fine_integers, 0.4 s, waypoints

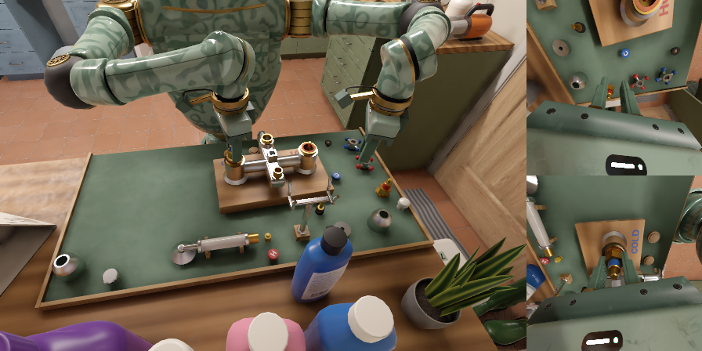R 460 3 1018, 0 0 -100, -98 -21 0, 26. L 519 287 1032, -1 0 -100, -91 42 0, 22. Base. Camera 892 -19 1440, -63 13 -76, 17 98 3
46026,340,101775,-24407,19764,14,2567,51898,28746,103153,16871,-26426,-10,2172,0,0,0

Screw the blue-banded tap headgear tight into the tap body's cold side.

46152,220,101811,-24334,19700,-28,3668,52000,28613,103169,16872,-26426,-24,2172,23,10,-10
